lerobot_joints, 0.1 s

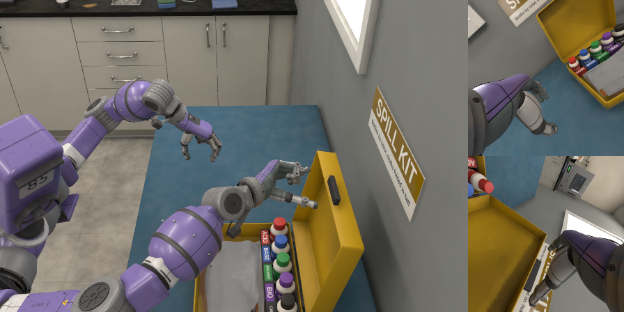R joints 151 19 -95 69 74 -23 -47, 764 44 1146, 98 1 -18, -1 100 1, 71, tips 15 -12 123, 15 103 125, 6 44 74, -10 40 66. L joints 139 76 -67 112 -96 91 -145, 501 335 1002, 0 0 -100, -100 0 0, 56, tips 15 -11 124, 23 -82 126, 6 -83 125, -10 -40 66. Torso joints 245. Base. Camera 595 -724 1838, 0 78 -62, 100 -1 0
{"right_j1.pos": 151.2, "right_j2.pos": 18.6, "right_j3.pos": -95.4, "right_j4.pos": 69.0, "right_j5.pos": 73.9, "right_j6.pos": -22.6, "right_j7.pos": -47.2, "right_grip.pos": 74, "right_thumb_x.pos": 14.9, "right_thumb_y.pos": -12.4, "right_thumb_z.pos": 122.9, "right_index_x.pos": 15.0, "right_index_y.pos": 103.1, "right_index_z.pos": 124.5, "right_middle_x.pos": 6.4, "right_middle_y.pos": 43.8, "right_middle_z.pos": 74.1, "right_ring_x.pos": -10.0, "right_ring_y.pos": 40.3, "right_ring_z.pos": 65.9, "left_j1.pos": 139.1, "left_j2.pos": 76.1, "left_j3.pos": -67.1, "left_j4.pos": 112.0, "left_j5.pos": -96.0, "left_j6.pos": 90.9, "left_j7.pos": -145.3, "left_grip.pos": 59, "left_thumb_x.pos": 14.7, "left_thumb_y.pos": -11.2, "left_thumb_z.pos": 124.4, "left_index_x.pos": 23.4, "left_index_y.pos": -82.3, "left_index_z.pos": 125.6, "left_middle_x.pos": 6.4, "left_middle_y.pos": -82.7, "left_middle_z.pos": 125.4, "left_ring_x.pos": -9.7, "left_ring_y.pos": -40.1, "left_ring_z.pos": 65.7, "t1.pos": 245.1, "forward.pos": 0.0, "left.pos": 0.0, "turn_left.pos": 0.0}

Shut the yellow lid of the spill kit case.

{"right_j1.pos": 149.4, "right_j2.pos": 15.9, "right_j3.pos": -94.8, "right_j4.pos": 62.5, "right_j5.pos": 81.0, "right_j6.pos": -21.3, "right_j7.pos": -56.4, "right_grip.pos": 74, "right_thumb_x.pos": 15.3, "right_thumb_y.pos": -12.2, "right_thumb_z.pos": 123.2, "right_index_x.pos": 14.8, "right_index_y.pos": 106.1, "right_index_z.pos": 123.3, "right_middle_x.pos": 6.4, "right_middle_y.pos": 43.8, "right_middle_z.pos": 74.0, "right_ring_x.pos": -10.0, "right_ring_y.pos": 40.6, "right_ring_z.pos": 66.6, "left_j1.pos": 139.1, "left_j2.pos": 76.1, "left_j3.pos": -67.1, "left_j4.pos": 111.9, "left_j5.pos": -96.0, "left_j6.pos": 90.9, "left_j7.pos": -145.4, "left_grip.pos": 58, "left_thumb_x.pos": 14.7, "left_thumb_y.pos": -11.0, "left_thumb_z.pos": 124.4, "left_index_x.pos": 23.3, "left_index_y.pos": -81.8, "left_index_z.pos": 125.6, "left_middle_x.pos": 6.3, "left_middle_y.pos": -82.7, "left_middle_z.pos": 125.3, "left_ring_x.pos": -9.7, "left_ring_y.pos": -40.0, "left_ring_z.pos": 65.8, "t1.pos": 245.1, "forward.pos": -0.1, "left.pos": 0.1, "turn_left.pos": 0.0}
